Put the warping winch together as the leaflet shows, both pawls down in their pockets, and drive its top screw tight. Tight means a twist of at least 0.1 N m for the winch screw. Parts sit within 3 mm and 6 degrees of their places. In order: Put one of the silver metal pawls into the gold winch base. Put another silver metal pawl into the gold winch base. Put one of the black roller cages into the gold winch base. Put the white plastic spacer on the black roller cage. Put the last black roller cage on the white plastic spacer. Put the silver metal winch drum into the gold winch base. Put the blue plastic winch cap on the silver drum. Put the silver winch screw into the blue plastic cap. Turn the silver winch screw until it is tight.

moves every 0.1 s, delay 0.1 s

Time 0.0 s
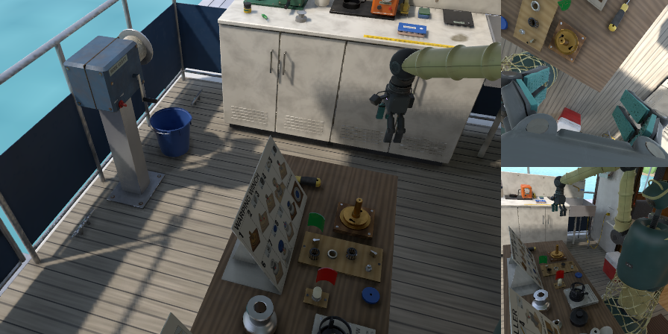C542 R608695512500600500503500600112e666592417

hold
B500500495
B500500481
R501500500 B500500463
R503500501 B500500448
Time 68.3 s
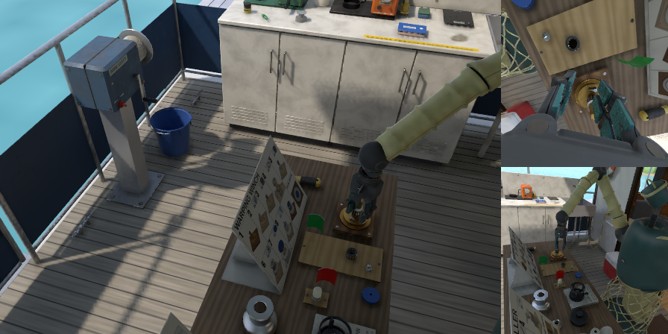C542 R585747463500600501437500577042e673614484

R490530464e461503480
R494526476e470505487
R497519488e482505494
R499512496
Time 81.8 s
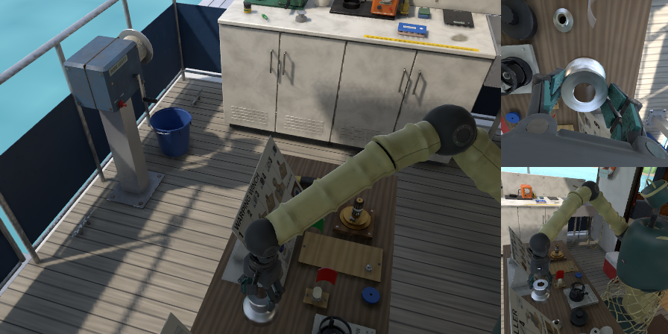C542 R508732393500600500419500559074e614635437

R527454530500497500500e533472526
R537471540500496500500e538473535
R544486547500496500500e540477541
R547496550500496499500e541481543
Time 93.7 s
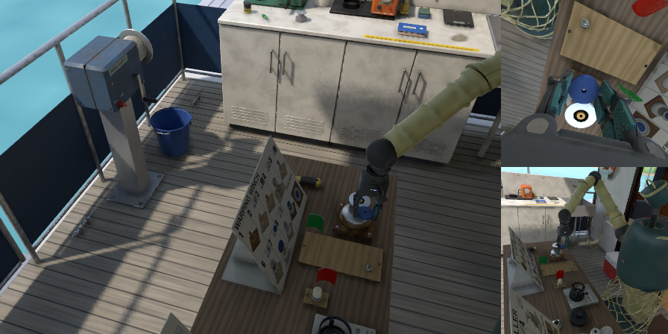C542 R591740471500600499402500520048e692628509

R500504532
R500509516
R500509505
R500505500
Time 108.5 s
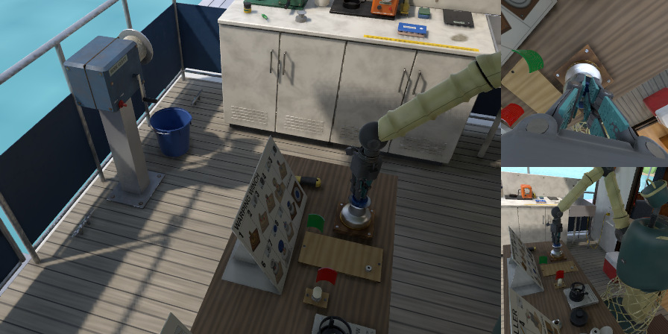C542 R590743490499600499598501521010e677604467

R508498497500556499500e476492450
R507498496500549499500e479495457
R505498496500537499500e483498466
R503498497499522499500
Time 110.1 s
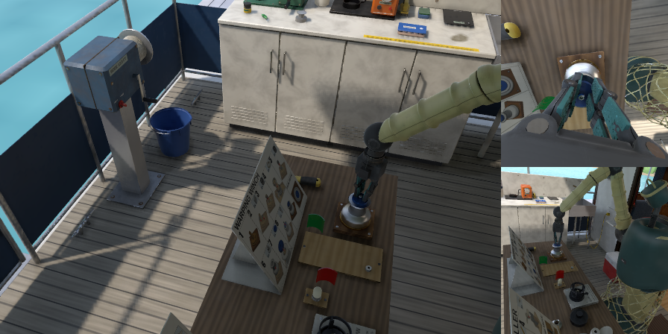C542 R594742489500600500579500439020e666600444

R494500502500445500500e525507550
R493500500500443500500e523511550
R492500498500443500500e521513548
R492500497500443501500e521516547
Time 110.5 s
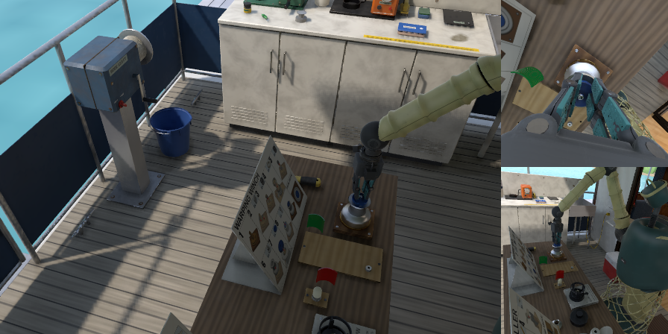C542 R591742490500600500599500511020e675603464

R494500496500443501500e520519547
R495500495500444500500e518521546
R496500493500444500500e516523544
R497500492500443500500e516525543
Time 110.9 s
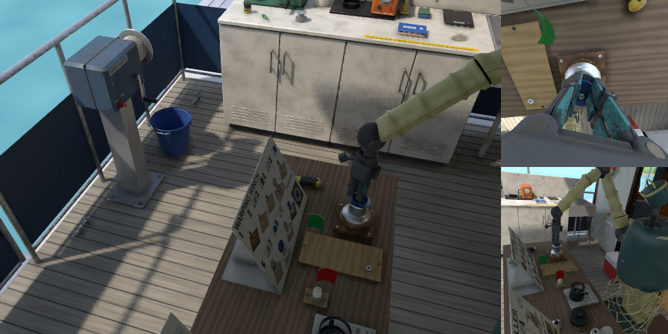C542 R588742488500600500556500583020e683611484

R499501492500443500500e515527541
R501501492500443501500e514528539
R502500492500443501500e514529536
R503499493500443500500e513530534
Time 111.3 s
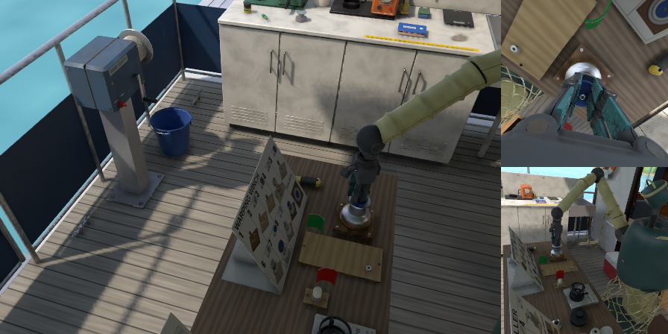C542 R588742485500600500465500593020e691625505

R505500494500443500500e512531532
R506501496500443500500e512530530
R507501497500443500500e511529527
R507500498500443501500e511529525
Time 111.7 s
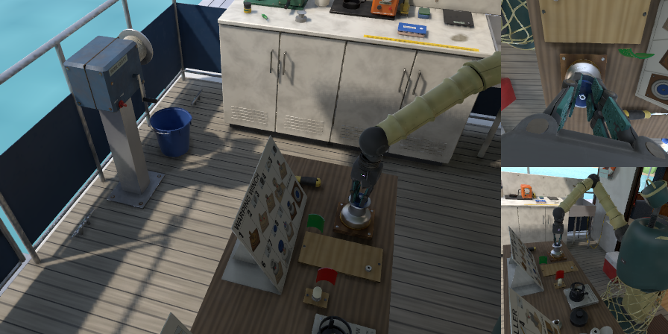C542 R590742483500600500410500544020e695635516

R507500499500444501500e511528522
R507500501501445500500e510527520
R506500502501446500500e509527518
R505500503500447500500e508525516
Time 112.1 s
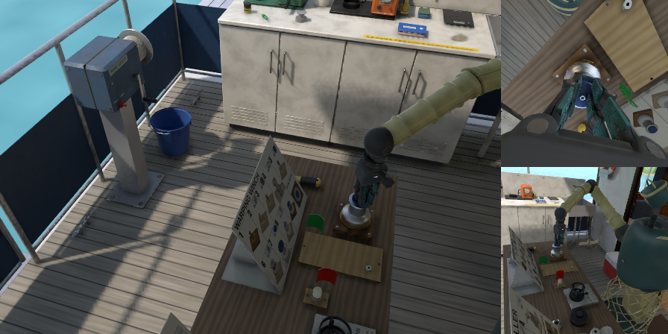C542 R593742483500600500407500463020e699647525

R505500504500448500500e507523515
R504500505500448500500e506521513
R502501505500450500500e505519511
R500501505500458500500e503516508
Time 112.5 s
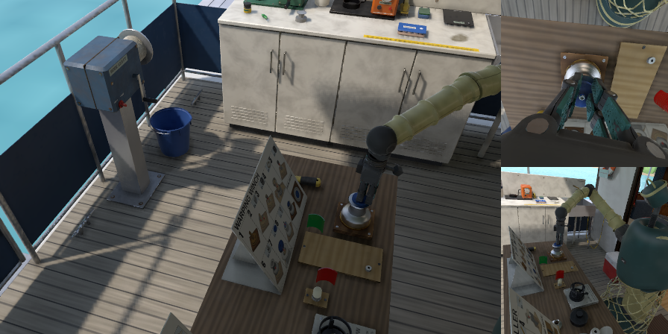C542 R595742485500600500470500405020e703659533

R500500504500470500480
R500500501500484500500
hold
hold
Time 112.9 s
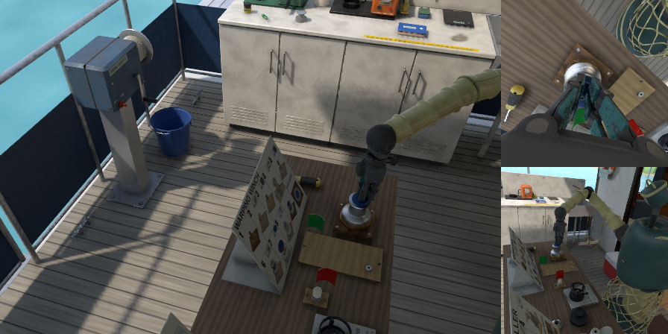C542 R595742486500600500506500400010e704662534

R500500499500503500500
R500500498500513500500
R500500496500526500500
R499500494500539500500e497487493
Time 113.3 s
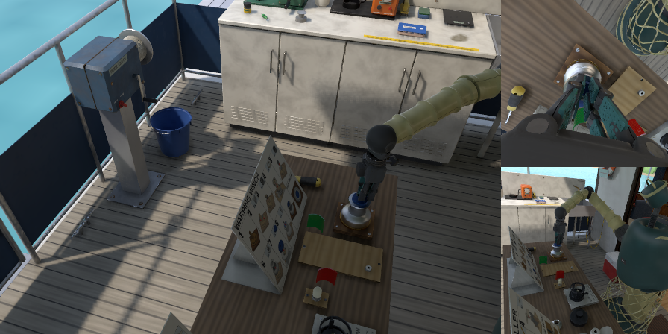C542 R595742486500600500499500400009e704661534

R498500493500548499500e495483491
R497500494499551499500e493480489
R496500494499552500500e493478487
R495500495500553500500e492477485
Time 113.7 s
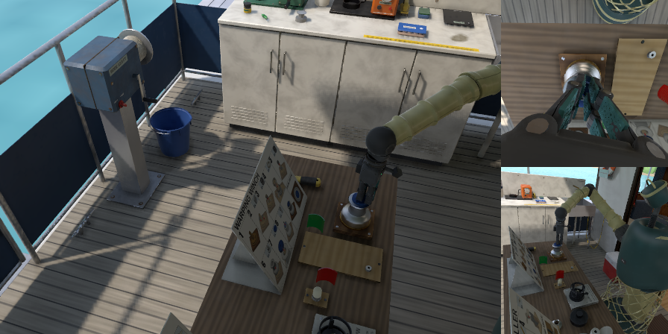C542 R594742484500600500431500428010e701651529

R494500497500554499500e491475482
R493500498500555499500e489474481
R493500499500556500500
R493500501500557500500
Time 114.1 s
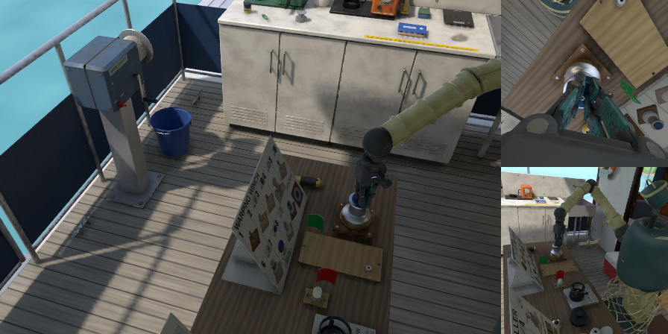C542 R592742482500600500400500490010e697643523

R494500503500558500500e489471474
R495500504500558499500e489471473
R496500505500557499500e488470470
R497500506500557499500e487470466
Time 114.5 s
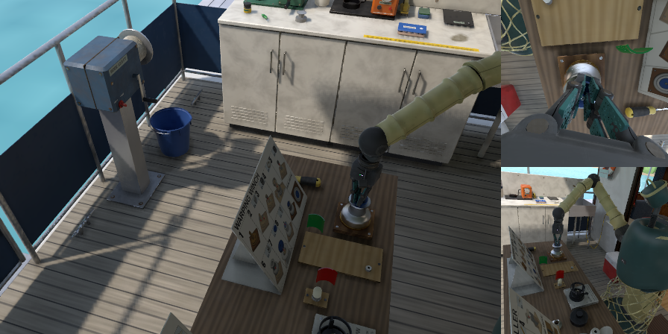C542 R588743484500600499435500576010e692628509

R499500506501557499500e487470464
R500500507501558499500e486470461
R502500507500557499500e485471459
R503499507500557499500e484472456
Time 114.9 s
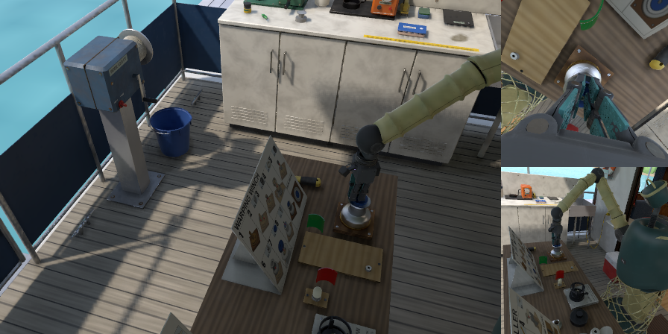C542 R587743486499600499505501600010e688619498

R505499506501557499500e482474454
R506499505501557498500e481476452
R507499504500557498500e480478451
R508499502500557499500e479481450
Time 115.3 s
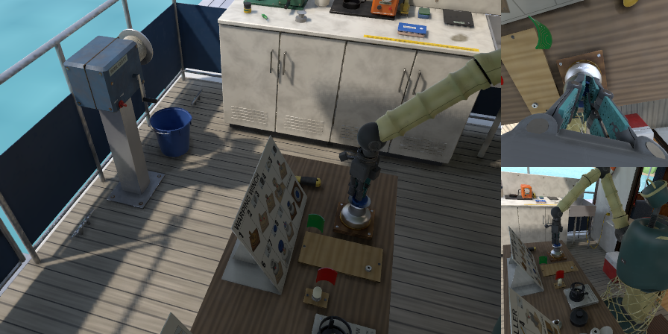C542 R589743489499600499579501562010e682608480

R508499501501557499500e477483448
R508499499500557498500e476487448
R508499498500557498500e475490448
R507499497500549499500
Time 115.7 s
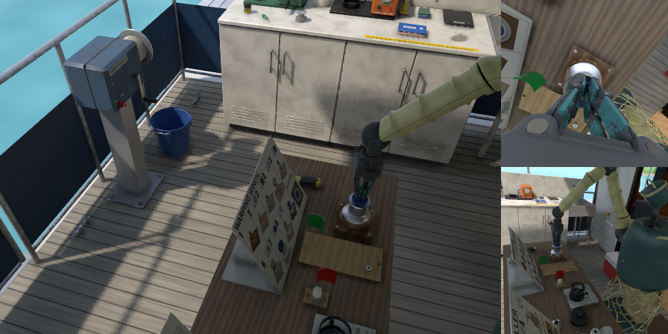C542 R592743490499600499595501470010e671601454

R505498497501538499500
R503498498500523499500
R502498499500509499500
hold
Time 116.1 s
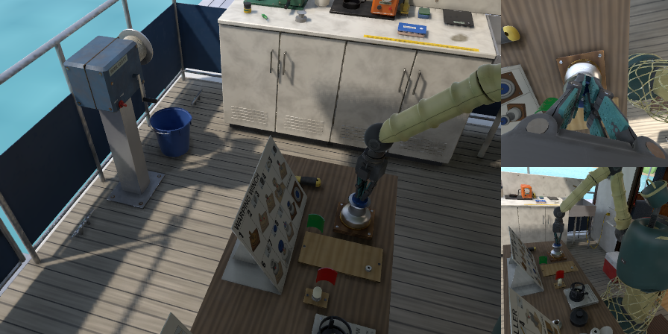C542 R594743489499600500572501430010e666600444

hold
R500499499500500500500
hold
hold
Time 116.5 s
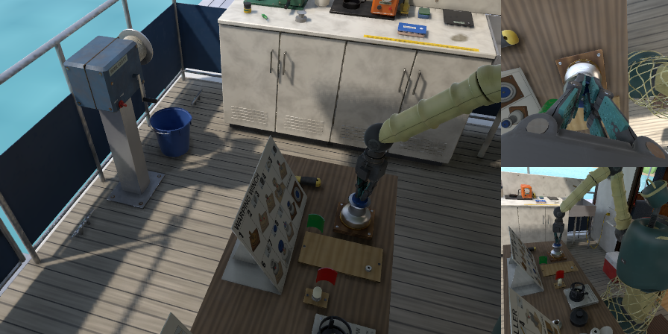C542 R594743489500600500570500429010e665600443

hold
R501499500500500500515
R501499500500500500509
hold
hold
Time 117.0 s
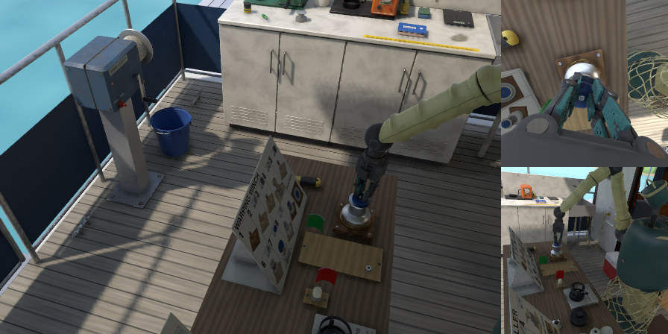C542 R594743489499600500570500428025e666600443

R499500500500498500500
R499499500500489500500
R498498502500477500500
R496499503500462500500
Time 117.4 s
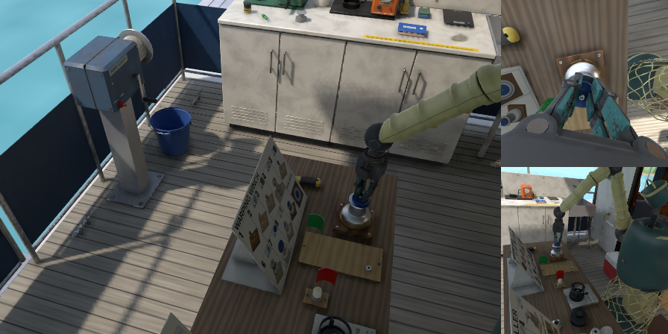C542 R594743489500600500575500434019e667600444

R494500503500449500500e522506545
R493500501500444500500e524510551
R493500500500443500500e523512550
R493500498501443500500e521515548
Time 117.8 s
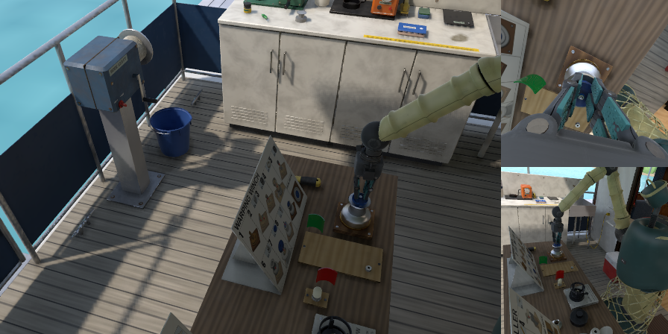C542 R591742490500600500600500507019e677604467

R493500496501443500500
R494500495500443500500
R495500494500443500500e518523547
R496500493500443500500
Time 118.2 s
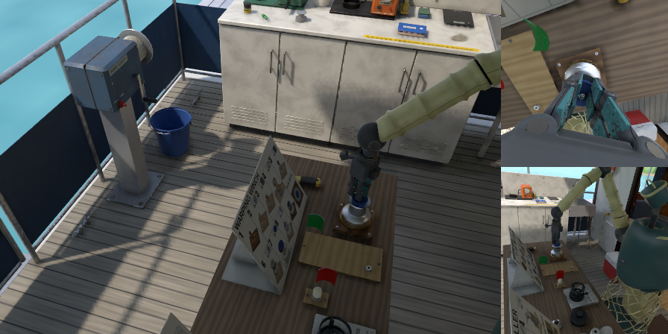C542 R589742489500600500568500573019e683609481

R498500493500443500500
R499500492500443500500e515528540
R501500492500443501500e514530539
R502501493500444501500e513530536
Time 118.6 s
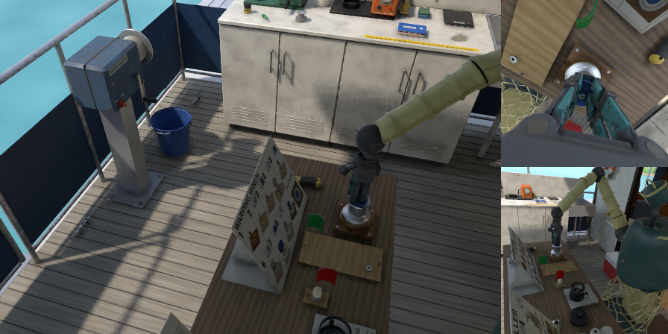C542 R588742486500600501489500599019e689621500

R503501493500443500500e512530533
R505500494500443500500e511530530
R506500496500443500500e512530528
R507500497500443500500e511530526
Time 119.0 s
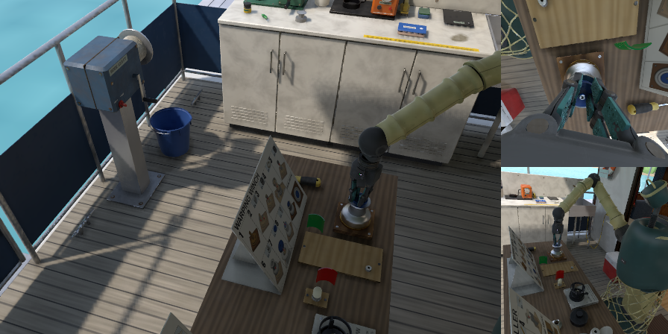C542 R589742483500600500418500557019e694633514

R507500498500443500500e511529524
R507500500500444500500e510528522
R507500501500445500500e510526519
R506501502500446500500e509525517
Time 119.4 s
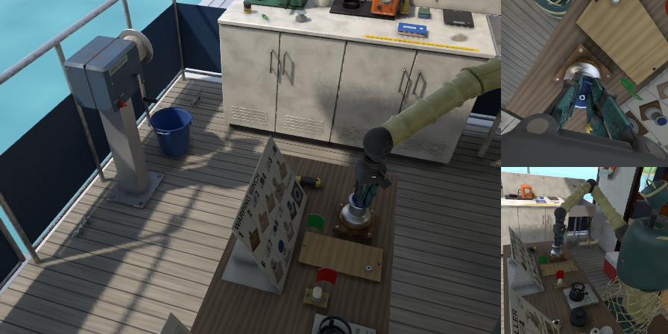C542 R592742483500600500403500476019e699646525

R505501504500447500500e508524515
R504500505500448500500e507522514
R503500505501448500500e506521513
R502501505501453500500
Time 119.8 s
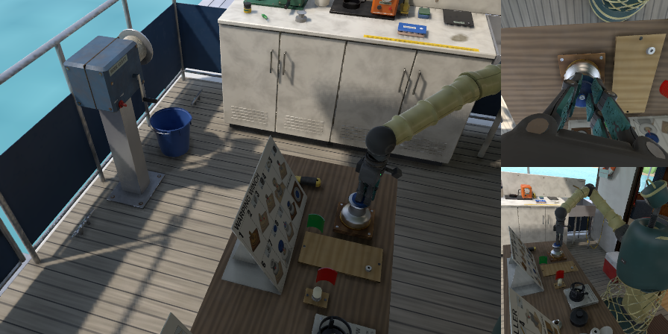C542 R595742484500600500449500414019e702656531

R501501504500462500500
R500499503500474500481
R500500501500488500500
R500500500500497500500
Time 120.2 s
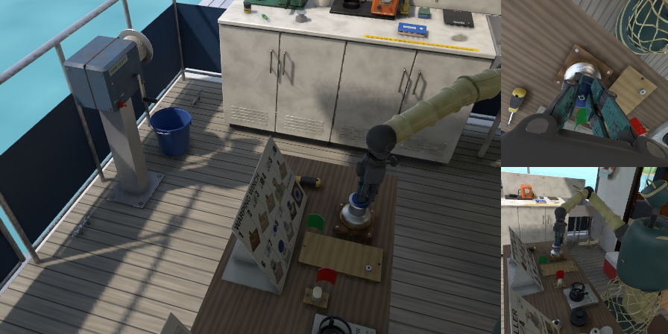C542 R595742486500600500504500400019e703662535

hold
hold
hold
R500500499500505500500
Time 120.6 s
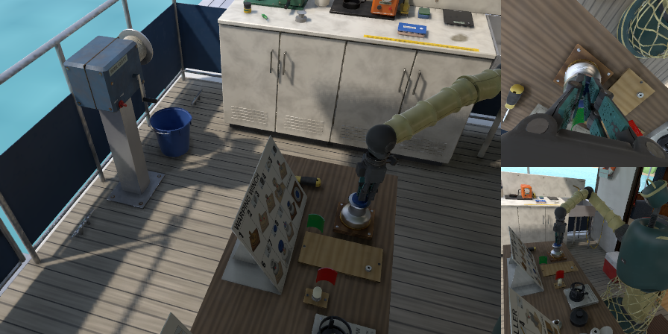C542 R595742486500600500507500400010e704662535

R500500497500516500500
R500500495500530500500
R499500494500542500500e496487493
R498500494499549499500e494484491
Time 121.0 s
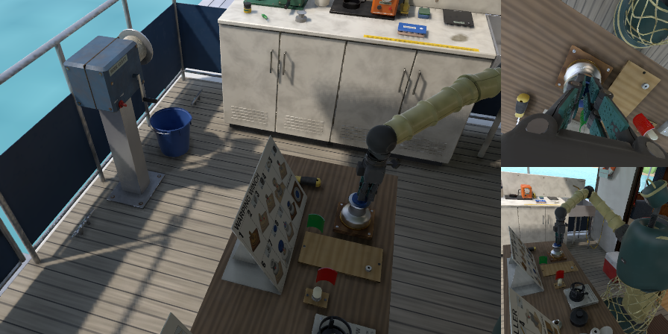C542 R595742486500600500483500401009e703659533

R496500494499552499500e493481489
R495500495500553500500
R494500496500553500500
R494500497500554500500e491476483
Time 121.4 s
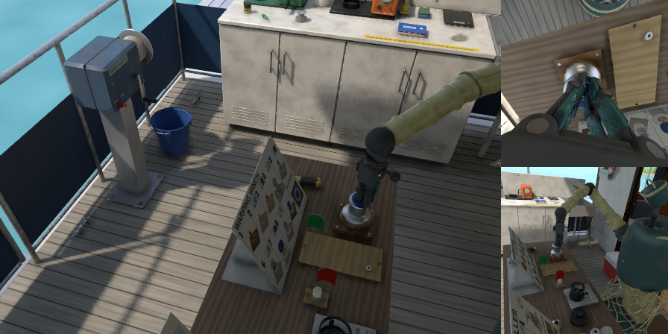C542 R594742483500600500420500440009e700651528

R493500499500555500500
R493500500500555500500
R494500502500555500500e490473478
R494500503500556500500e490473477
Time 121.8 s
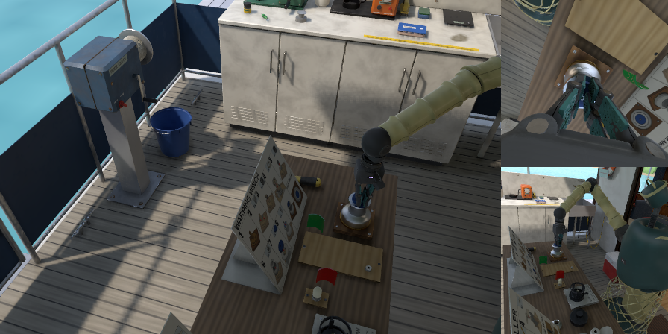C542 R591742482500600500401500517009e696640520

R495500504500557500500e489472473
R496500506500558499500e489470469
R498500506500558499500e488470467
R499500507500557499500e487470465
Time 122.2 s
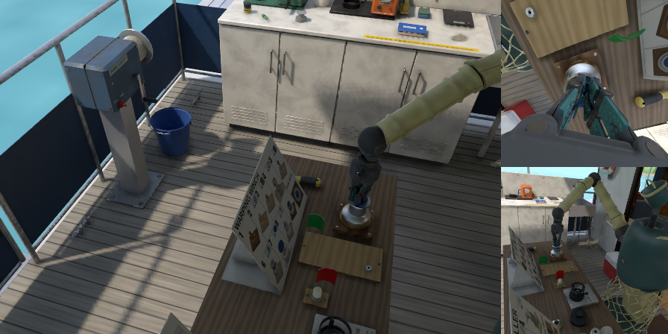C542 R588742484500600499447500585009e692628509

R501500507500557499500e486470462
R502500507501558499500e485471459
R504500506501557499500
R505500506500557499500
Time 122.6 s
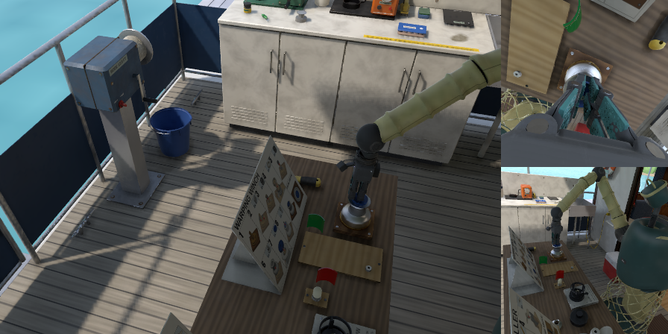C542 R588742487499600499530501595009e687616494

R507500505500557498500e481476453
R508500503500557498500e480479452
R508500502500557498500e479481450
R508499500500557499500e477483448
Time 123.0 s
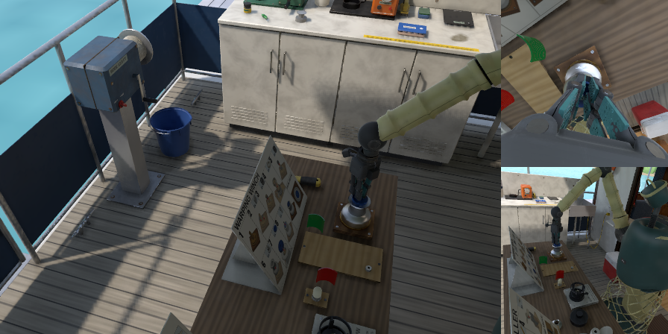C542 R590743490499600499592501540009e680606475

R508499499501557499500e476486448
R508499497500556498500
R506499497500547499500
R505499497500535499500
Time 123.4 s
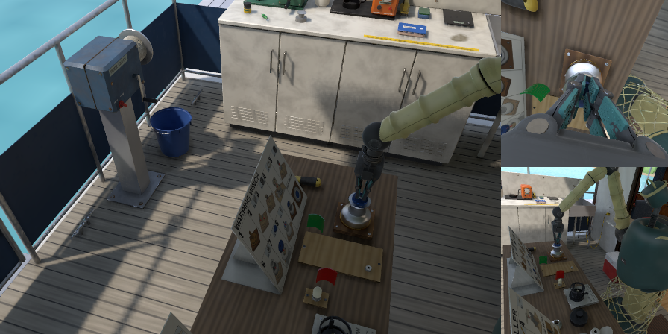C542 R593743490499600499590501457009e672601454

R503499498500520499500
R501499499500508499500
hold
hold
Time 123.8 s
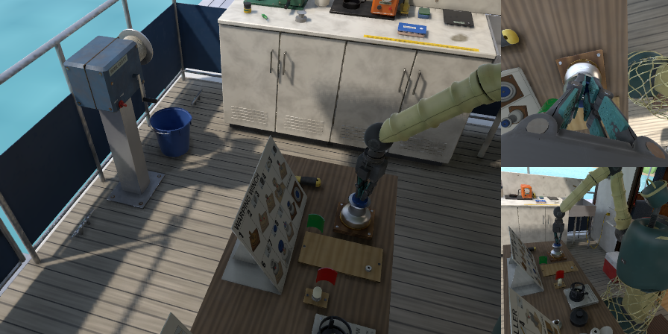C542 R594743489500600500570500429009e667600444

R501499500500499500515
R501499500500499500510
hold
hold
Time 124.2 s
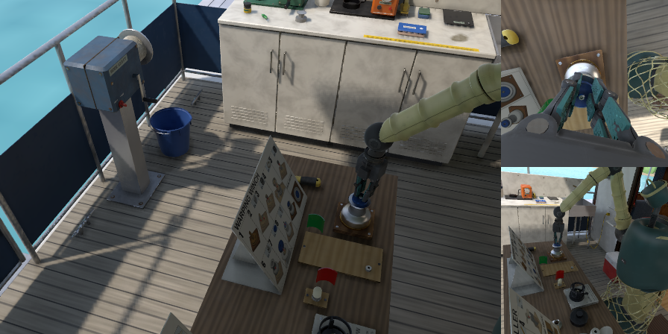C542 R594742489500600500571500429024e667600444

R499500500500496500500
R498499501500485500500
R497499502500471500500e515502526
R495499502500456500500
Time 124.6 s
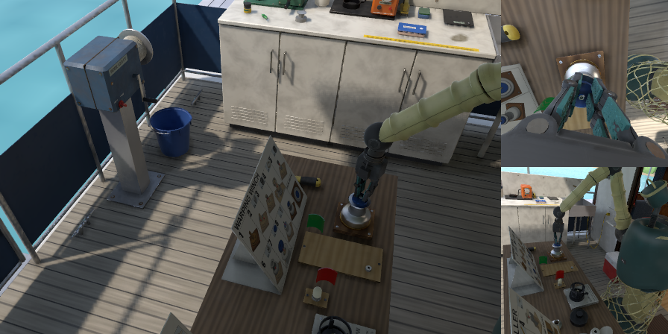C542 R594742489500600500577500436019e668600447

R494500502500447500500e523508547
R493500501501444500500e523511550
R492500499500443501500
R492500498500443500500
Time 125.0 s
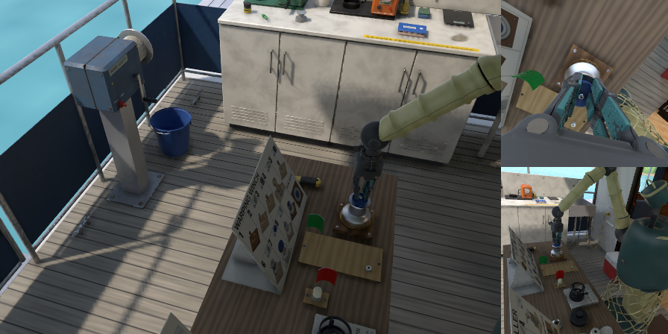C542 R591742490500600500599500515019e679605471

R494500496500443500500
R494500494500443500500e518522546
R496500493500443501500e518525546
R497501494500443501500e516527543
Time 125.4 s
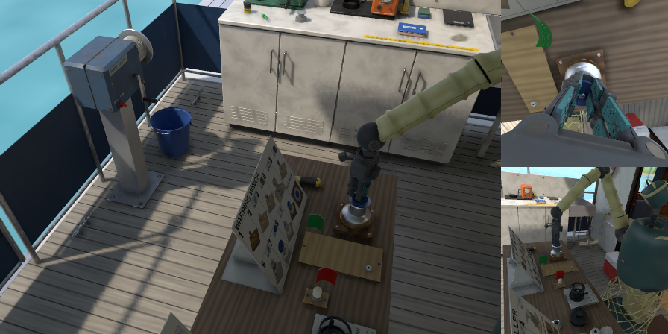C542 R588742488500600500562500579019e684611486

R498501492500443500500e514528541
R500500492500443500500e513529538
R502500493500443500500e513529535
R503500493500443500500e512529533
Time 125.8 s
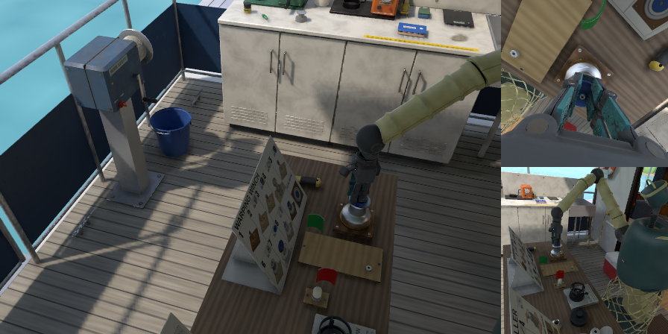C542 R588742485500600500470500596019e691626507

R504500493500443501500e511529531
R505500494500443501500e511529528
R507501496500444500500e511529526
R507500498500445500500e510529524
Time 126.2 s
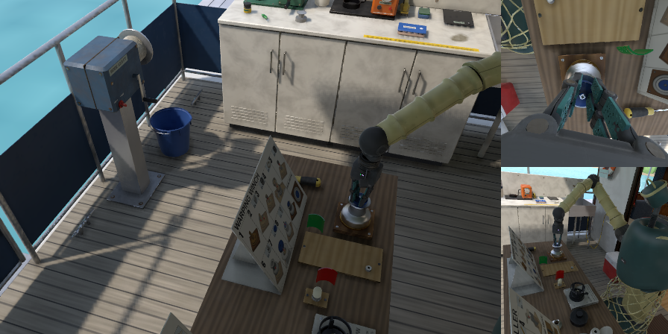C542 R590742483500600500413500550019e695636516

R507500499500445500500e510527521
R507500500501445500500e510526519
R506500502501446500500e509526518
R506500503500447500500
